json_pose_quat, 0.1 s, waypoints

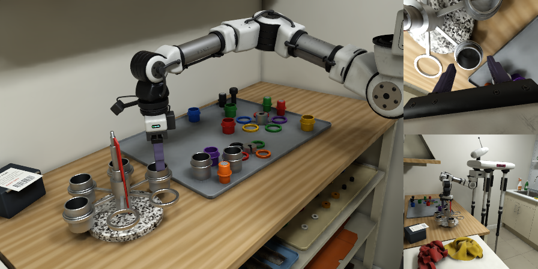R 655 338 113, 0 0 -100, 79 -62 -1, 64. Base. Camera 9 853 541, 63 -65 -41, -73 -68 -5
{"arm": {"position": [0.655, 0.338, 0.113], "rotation": [0.003, -0.900, -0.436, 0.000], "gripper": 0.064}, "base": [0.000, 0.000, 0.000]}

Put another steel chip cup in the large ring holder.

{"arm": {"position": [0.653, 0.304, 0.118], "rotation": [0.005, -0.900, -0.437, -0.002]}, "base": [0.000, 0.001, 0.000]}
